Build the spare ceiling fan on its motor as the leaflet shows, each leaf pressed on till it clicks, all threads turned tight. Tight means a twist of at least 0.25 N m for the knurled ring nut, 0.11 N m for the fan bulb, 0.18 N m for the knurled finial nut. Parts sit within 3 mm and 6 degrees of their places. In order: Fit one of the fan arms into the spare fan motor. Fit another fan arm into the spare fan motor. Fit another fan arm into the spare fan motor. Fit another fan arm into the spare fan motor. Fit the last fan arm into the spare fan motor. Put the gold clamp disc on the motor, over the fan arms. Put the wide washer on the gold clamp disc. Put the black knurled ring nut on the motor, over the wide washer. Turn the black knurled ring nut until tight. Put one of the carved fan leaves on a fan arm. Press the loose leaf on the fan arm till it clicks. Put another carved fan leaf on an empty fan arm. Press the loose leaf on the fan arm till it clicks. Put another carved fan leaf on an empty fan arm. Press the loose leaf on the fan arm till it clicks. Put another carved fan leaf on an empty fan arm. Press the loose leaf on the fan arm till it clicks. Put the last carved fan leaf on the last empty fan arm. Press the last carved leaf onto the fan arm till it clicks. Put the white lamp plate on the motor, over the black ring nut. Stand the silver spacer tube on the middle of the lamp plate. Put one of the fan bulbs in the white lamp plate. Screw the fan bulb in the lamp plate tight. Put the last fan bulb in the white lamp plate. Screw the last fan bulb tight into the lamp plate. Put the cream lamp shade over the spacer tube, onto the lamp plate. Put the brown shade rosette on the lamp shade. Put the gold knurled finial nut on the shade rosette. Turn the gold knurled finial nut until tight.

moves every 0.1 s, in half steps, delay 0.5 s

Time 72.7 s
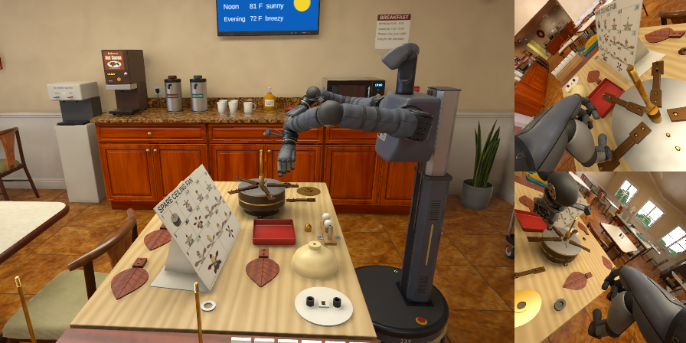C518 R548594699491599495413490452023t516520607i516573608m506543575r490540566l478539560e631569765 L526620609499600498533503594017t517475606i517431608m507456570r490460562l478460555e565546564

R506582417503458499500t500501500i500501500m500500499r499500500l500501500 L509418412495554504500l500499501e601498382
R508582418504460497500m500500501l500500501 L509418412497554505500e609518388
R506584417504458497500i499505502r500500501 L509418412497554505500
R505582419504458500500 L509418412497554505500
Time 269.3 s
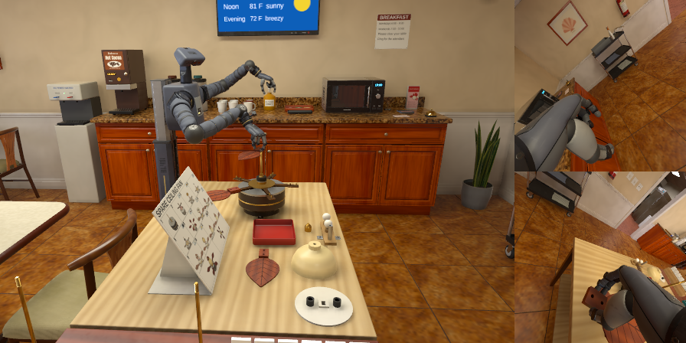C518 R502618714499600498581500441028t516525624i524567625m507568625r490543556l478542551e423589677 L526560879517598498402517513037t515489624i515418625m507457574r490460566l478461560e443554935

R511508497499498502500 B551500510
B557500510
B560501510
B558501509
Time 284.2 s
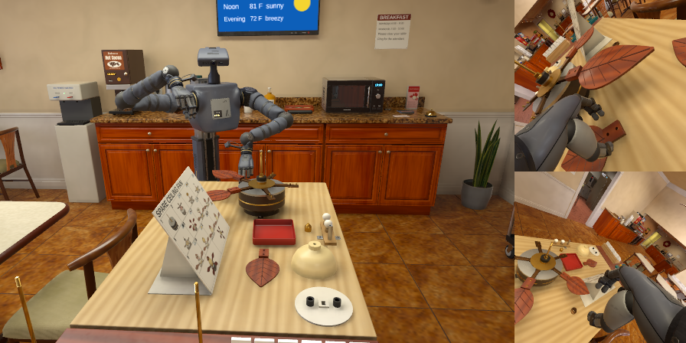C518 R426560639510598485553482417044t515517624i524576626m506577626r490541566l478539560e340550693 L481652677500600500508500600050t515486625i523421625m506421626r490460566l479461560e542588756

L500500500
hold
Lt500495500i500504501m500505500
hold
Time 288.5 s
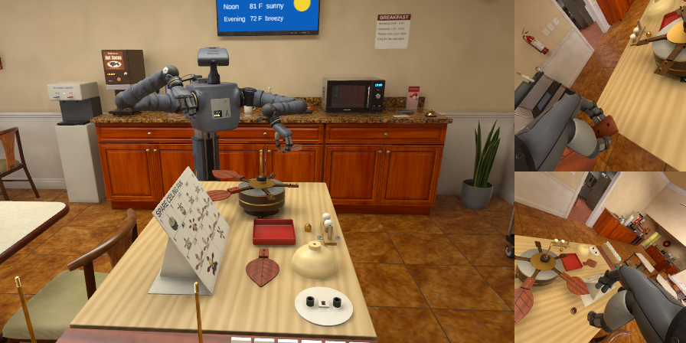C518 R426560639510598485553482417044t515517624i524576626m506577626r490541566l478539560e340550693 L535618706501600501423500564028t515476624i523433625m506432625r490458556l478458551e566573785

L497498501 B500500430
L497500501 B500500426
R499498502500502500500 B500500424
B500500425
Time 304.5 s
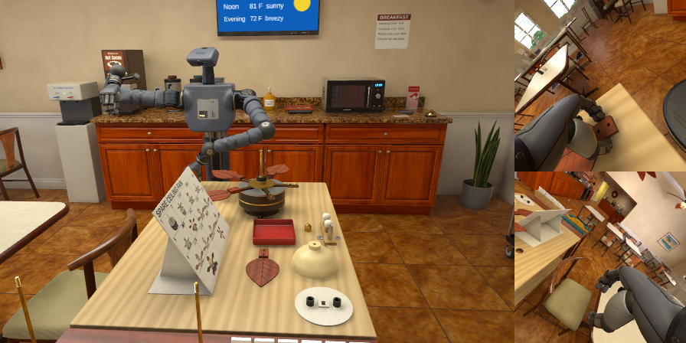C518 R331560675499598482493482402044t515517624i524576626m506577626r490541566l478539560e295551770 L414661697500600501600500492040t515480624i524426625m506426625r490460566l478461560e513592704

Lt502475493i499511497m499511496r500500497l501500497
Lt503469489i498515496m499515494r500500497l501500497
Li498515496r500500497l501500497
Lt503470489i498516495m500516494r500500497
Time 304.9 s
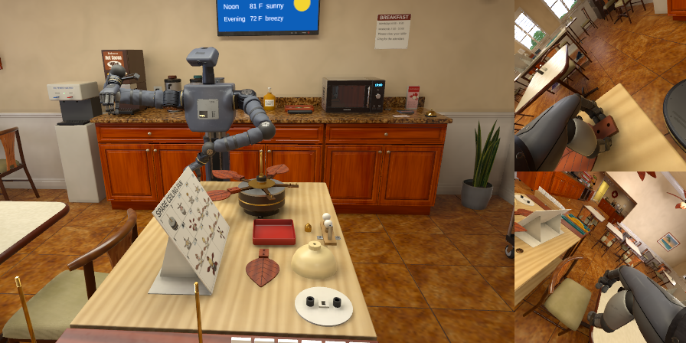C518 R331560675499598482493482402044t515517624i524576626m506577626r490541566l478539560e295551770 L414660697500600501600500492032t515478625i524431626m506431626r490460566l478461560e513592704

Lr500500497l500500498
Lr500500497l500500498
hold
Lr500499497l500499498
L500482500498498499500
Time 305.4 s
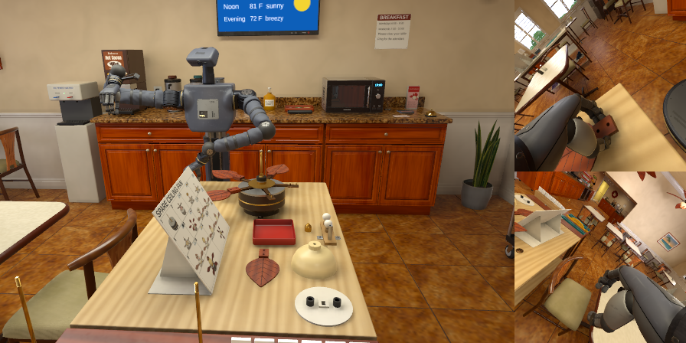C518 R331560675499598482493482402044t515517624i524576626m506577626r490541566l478539560e295551770 L414661697500600501600500492028t515475624i523432625m506432625r490460562l479461556e513592704

L500454500498496499500e505472491
L500420500500488500500r499499499l500499499e513456489
L500396500500478500500e519448490
L511386497500472500500e528446494
L530386491500470500500r500499499l500499499e542444502
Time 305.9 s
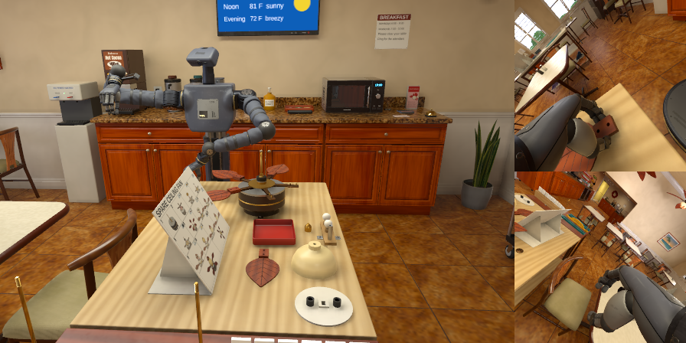C518 R331560675499598482493482402044t515517624i524576626m506577626r490541566l478539560e295551770 L414661697500600501600500492028t515475624i524432625m507432625r491460559l479460553e513592704

L557402483500468500500e556446514
L582424474500470500500
L599448467500470500500
L610466463500470500500
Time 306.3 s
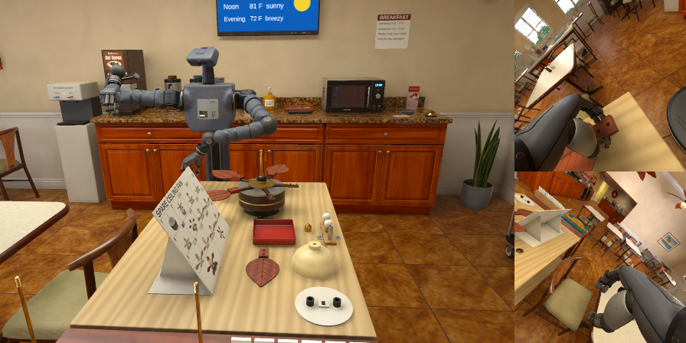C518 R331560675499598482493482402044t515517624i524576626m506577626r490541566l478539560e295550770 L414645696501600500600499501028t515475624i524432625m507432625r490458557l478459552e516584702

L613480463499470497500
L614492461499470497500
L612498460500470500500e567482570
L611500457500470500500
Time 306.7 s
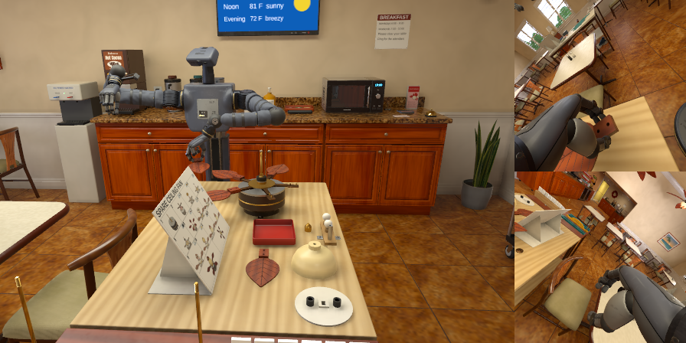C518 R331560675499598482493482402044t515517624i524576626m506577626r490541566l478539560e295550770 L425624693500600500597500524028t515475624i524432625m507432625r490458556l478458551e528573705

L612498451499470497500
L610500447499470497500
L605500443498470499500
L603500439500470500500
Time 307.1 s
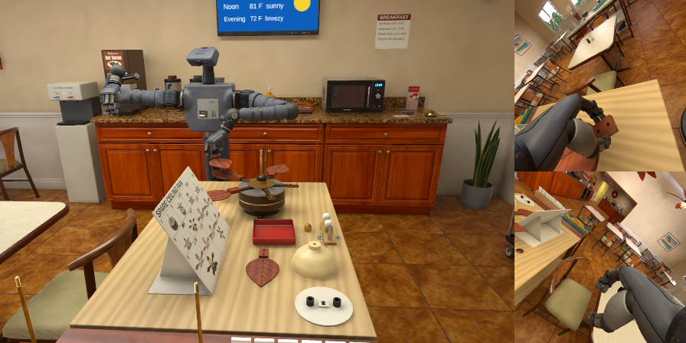C518 R331560675499598482493482402044t515517624i524576626m506577626r490541566l478539560e295550770 L449619685501600499589500546028t515475624i524432625m507432625r490458556l478458551e547569719

L601500434501468498500
L598500430499468497500
L596500426499470497500e503494504
L593500423498470499500e496492491
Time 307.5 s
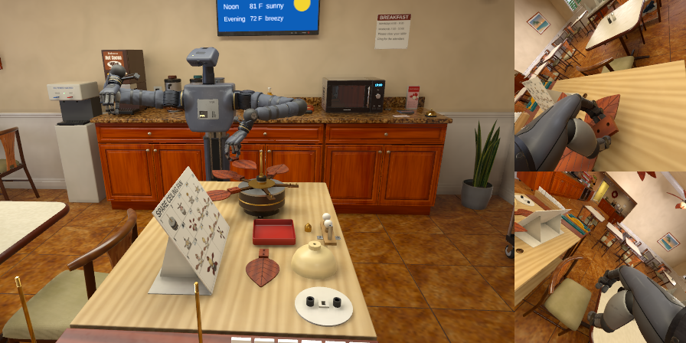C518 R331560675499598482493482402044t515517624i524576626m506577626r490541566l478539560e295551770 L473619674501600499576500565028t515475624i524432625m507432625r490458556l478458551e558567734

L589498418498470499500
L585500416499470497500
L585502414499470497500
L583502413498470499500
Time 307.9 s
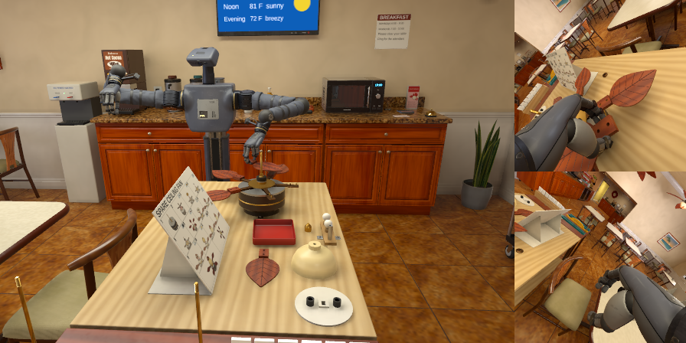C518 R331560675499598482493482402044t515517624i524576626m506577626r490541566l478539560e295551770 L495619660502600500559499581028t515475624i524432625m507432625r490458556l478458551e562566740

L582506414498468499500
L582512414497468496500
L566524431497474496500
L537540461499482497500
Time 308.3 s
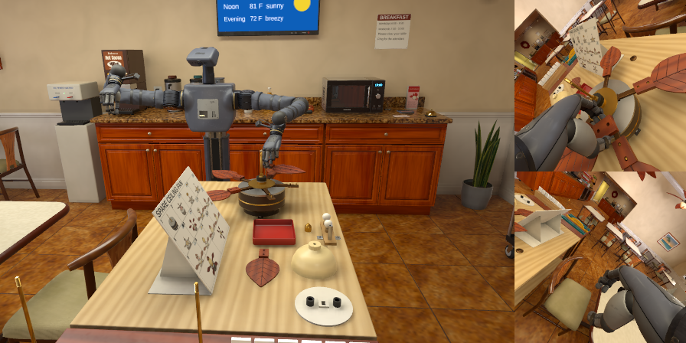C518 R331560675499598482493482402044t515517624i524576626m506577626r490541566l478539560e295551770 L515619643502600500539499592028t515475624i524432625m507432625r490458556l478458551e560566736

L513538484499490497500
L500520496
Le500492500
hold
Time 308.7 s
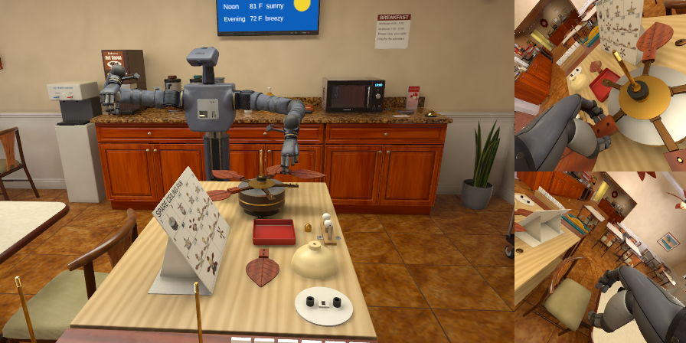C518 R331560675499598482493482402044t515517624i524576626m506577626r490541566l478539560e295551770 L534621624502600501517499599028t515475624i524432625m507432625r490458556l478458551e553567725

hold
hold
L500502500497500501500
L501506503495500502500
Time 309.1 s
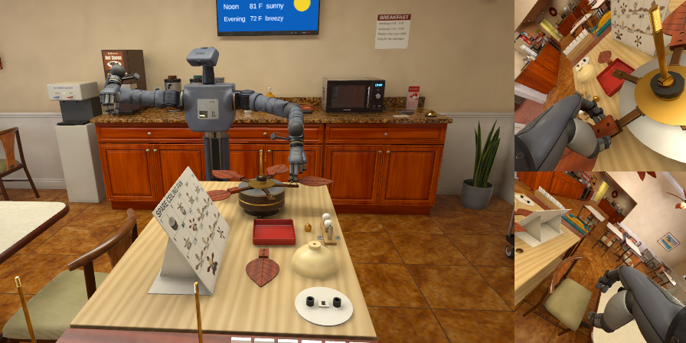C518 R331560675499598482493482402044t515517624i524576626m506577626r490541566l478539560e295551770 L539627619503600501508499600028t515475624i524432625m507432625r490458556l478458551e548570721

L501508503494500499500
L500508500
L500510500
L502508501
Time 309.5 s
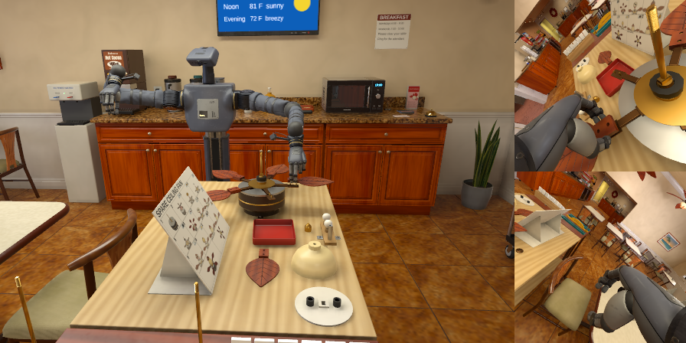C518 R331560675499598482493482402044t515517624i524576626m506577626r490541566l478539560e295550770 L539627619504600501508499600028t515475624i524432625m507432625r490458556l478458551e549569721

L502508501t504470489m498516493r500499500
L502508501
L500510500
hold
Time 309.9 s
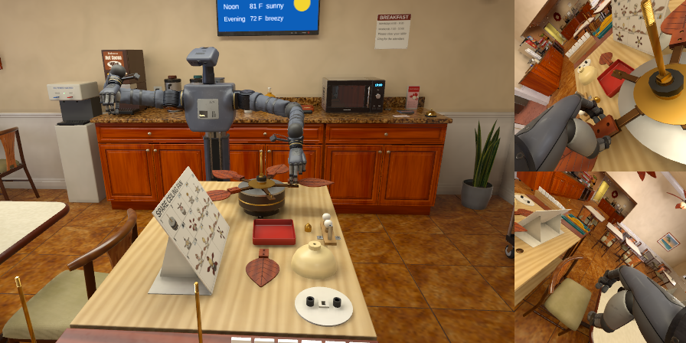C518 R331560675499598482493482402044t515517624i524576626m506577626r490541566l478539560e295550770 L539629619504600497508503600028t515475624i524432625m507432625r490458556l478458551e550570722

hold
hold
L500500500t501484496i499508498m500508497
Lt500501500i500501500m500501500
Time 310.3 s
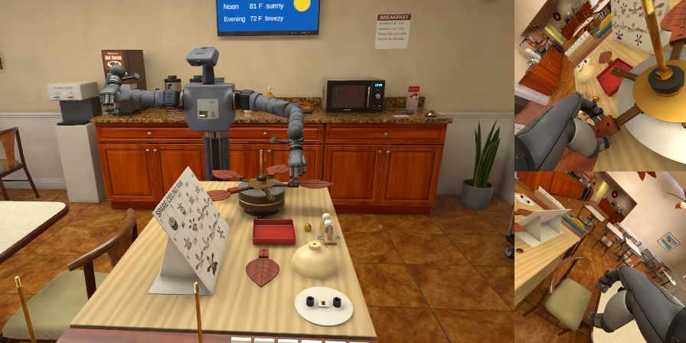C518 R331560675499598482493482402044t515517624i524576626m506577626r490541566l478539560e295550770 L539631619504600497508503600028t516475624i524432625m506432625r490457556l478458551e549571722

Lt500501500i500499500m500499500
Lt500502500i500497500m500497500
L499498502t500503500i500496500m500496500
L500494500t500507500i500493500m500493500r500501502l500501501
L500484500t500505500i500496500m500495500r500500504l501503503
L499478497i500498500r500501504l500501504
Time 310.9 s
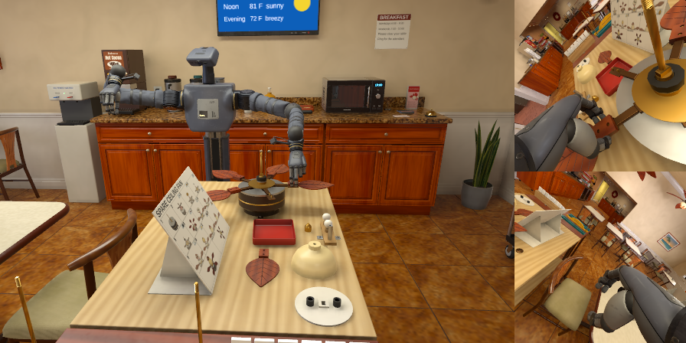C518 R331560675499598482493482402044t515517624i524576626m506577626r490541566l478539560e295550770 L539632619504600497508502600030t516476624i524431625m506431625r490457556l478458551e549571722

L498480490r500503504l500501503
L497488480r500503504l500499504
L498496465503498504500r500501505
L499500454505496507500
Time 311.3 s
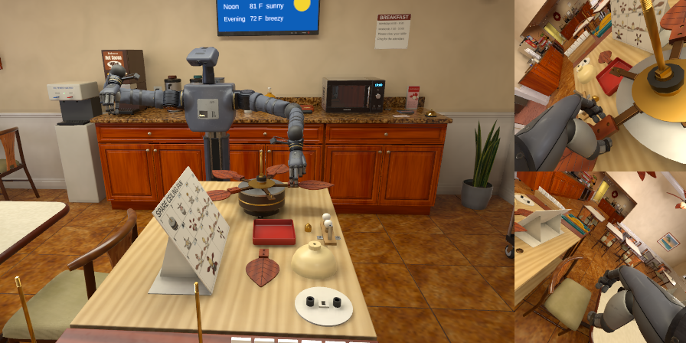C518 R331560675499598482493482402044t515517624i524576626m506577626r490541566l478539560e295550770 L539631619504600497508502600039t515480624i524426626m506426626r490457556l478458551e549571722

L499502468l500500501
hold
L502500501
Ll501501501
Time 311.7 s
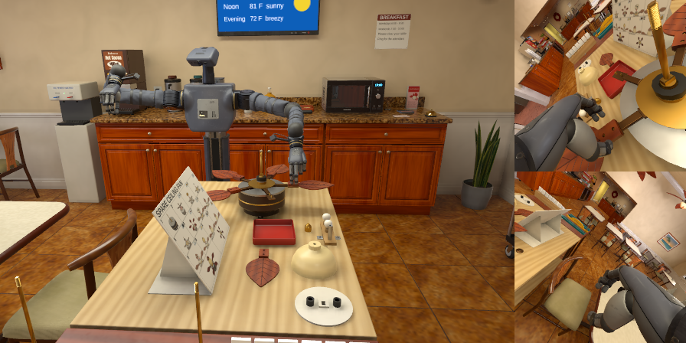C518 R331560675499598482493482402044t515517624i524576626m506577626r490541566l478539560e295550770 L539627616504600497508503600045t515483624i524424625m506423626r490460562l478460556e548570720

hold
L498508499
L500516500l500501501
L500518500
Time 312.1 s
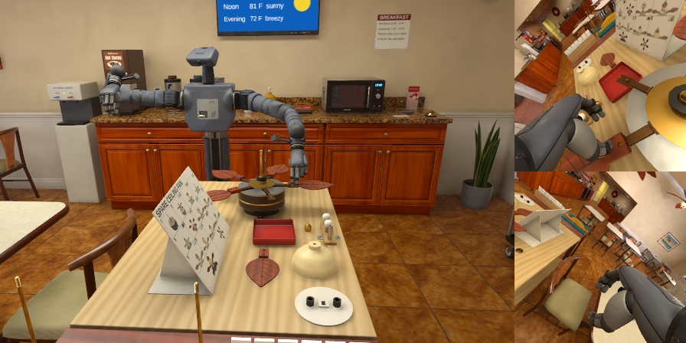C518 R331560675499598483493483402044t515517624i524576626m506577626r490541566l478539560e295550770 L538628610500600500507500600045t515483624i524424625m506423626r490460566l478460558e540571713

L501522503
L502528501
L503532499t500500501
hold
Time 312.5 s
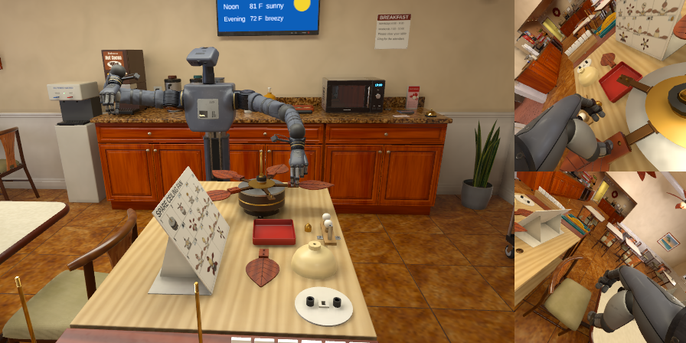C518 R331560675499598482493482402044t515517624i524576626m506577626r490541566l478539560e295550770 L539628610500600500506500600045t515483624i524424625m506423626r490460566l479460559e540572714

L503530499500500500500t501500501
L505524498
L504518500
L504510500t502501501
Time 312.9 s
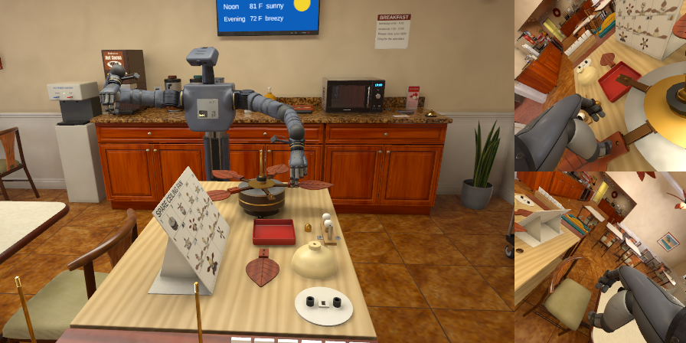C518 R331560676499598482493482402044t515517624i524576626m506577626r490541566l478539560e295550770 L538629610500600499506501600044t514482624i524424625m506423626r490460566l478461560e539572713

L503502499
L503496499
L503490499
L500488500
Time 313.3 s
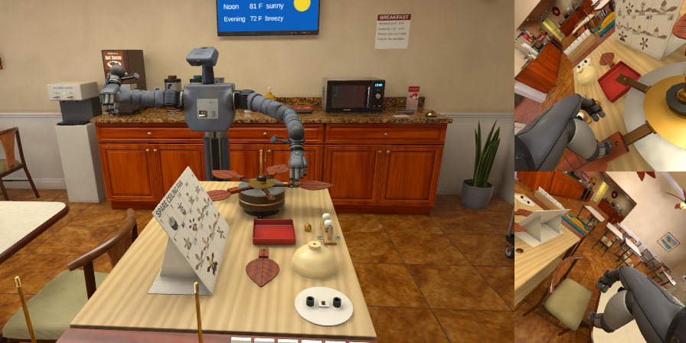C518 R331560676499598482493482402044t515517624i524576626m506577626r490541566l478539560e295550770 L538629610500600500506500600044t514482624i524424625m506423626r490460566l478461560e539572713

hold
Lt499500500
hold
L502502501
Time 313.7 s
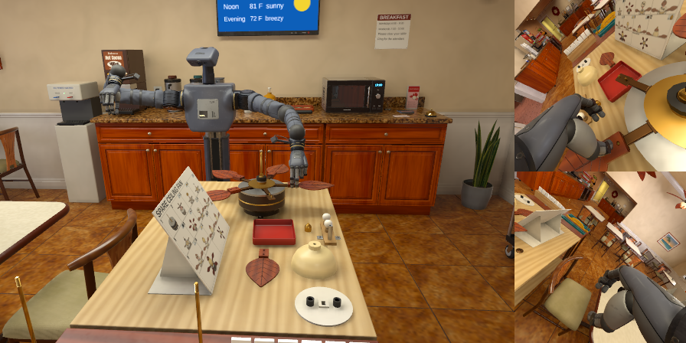C518 R331560675499598482493482402044t515517624i524576626m506577626r490541566l478539560e295551770 L538629610500600500506500600044t515483625i524424625m506423626r490460566l478461560e540572713

L502508501
L500516500
L498520499
L500524500
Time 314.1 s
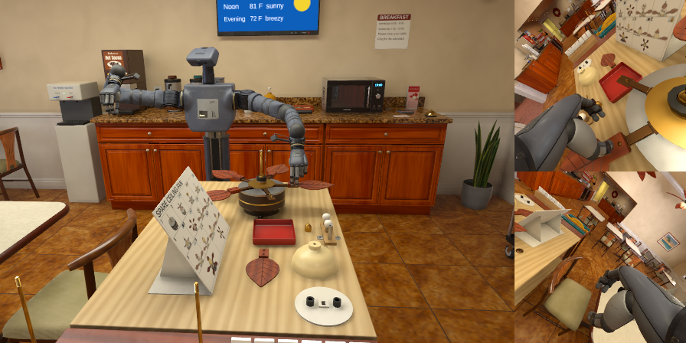C518 R331560675499598482493482402044t515517624i524576626m506577626r490541566l478539560e295550770 L538627610500600499506501600045t515483625i524424625m506423626r490460566l478461560e540571714

L500536500t501499500
L503546499
L504548500t503499500
Lt504499500
